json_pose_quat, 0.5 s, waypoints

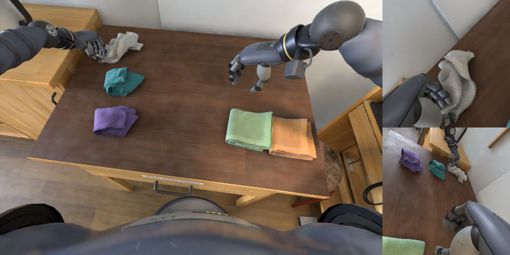R 453 -144 957, 0 0 -100, 57 82 0, 40, tips 15 20 124, 21 74 125, 4 75 125, -12 75 122, -28 77 110. L 721 362 820, 14 -6 -99, -92 37 -15, 14, tips 15 -32 125, 21 -61 126, 4 -62 125, -13 -60 122, -28 -62 109. Base. Head 0 62. Camera 113 -1 1347, 47 0 -88, 0 -100 0
{"right": {"position": [0.453, -0.144, 0.957], "rotation": [0.003, -0.301, -0.954, -0.002], "gripper": 0.040, "thumb": [0.015, 0.020, 0.124], "index": [0.021, 0.074, 0.125], "middle": [0.004, 0.075, 0.125], "ring": [-0.012, 0.075, 0.122], "little": [-0.028, 0.077, 0.110]}, "left": {"position": [0.721, 0.362, 0.820], "rotation": [0.040, -0.560, 0.825, -0.063], "gripper": 0.014, "thumb": [0.015, -0.032, 0.125], "index": [0.021, -0.061, 0.126], "middle": [0.004, -0.062, 0.125], "ring": [-0.013, -0.060, 0.122], "little": [-0.028, -0.062, 0.109]}, "base": [0.000, 0.000, 0.000], "head": [0.000, 1.082]}

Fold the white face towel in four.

{"right": {"position": [0.454, -0.144, 0.957], "rotation": [0.003, -0.301, -0.954, -0.001], "thumb": [0.015, 0.019, 0.124], "index": [0.022, 0.074, 0.125], "ring": [-0.013, 0.075, 0.122]}, "left": {"position": [0.726, 0.360, 0.815], "rotation": [0.052, -0.559, 0.823, -0.083], "gripper": 0.000, "thumb": [0.015, -0.037, 0.124], "index": [0.021, -0.050, 0.125], "middle": [0.004, -0.060, 0.125], "ring": [-0.013, -0.048, 0.122], "little": [-0.028, -0.051, 0.109]}}
